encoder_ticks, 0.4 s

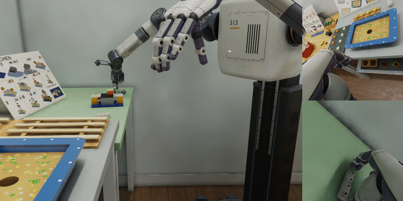R joints 30 99 -77 70 72 -56 111, 205 -831 791, 0 0 -100, -51 -86 0, 75, tips 15 1 124, 23 91 125, 6 93 125, -10 40 66, -22 39 60. L joints 75 38 -45 104 53 -103 45, 592 199 1085, 0 0 -100, -100 0 0, 96, tips 15 12 123, 21 -106 124, 4 -106 125, -13 -107 122, -28 -104 102. Torso joints 649. Base. Camera 941 592 1150, -55 -79 -26, -82 58 -1
2395,3176,1167,2849,2872,1415,3312,75,15,1,124,23,91,125,6,93,125,-10,40,66,-22,39,60,2898,2485,1535,3231,2655,872,2561,96,15,12,123,21,-106,124,4,-106,125,-13,-107,122,-28,-104,102,649,0,0,2048

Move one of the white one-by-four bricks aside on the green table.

2390,3165,1161,2840,2870,1424,3319,59,15,9,124,24,81,125,6,84,125,-10,40,66,-21,39,60,2898,2485,1535,3231,2656,872,2561,96,15,12,123,21,-106,124,4,-106,125,-13,-107,122,-28,-104,102,649,0,0,2048
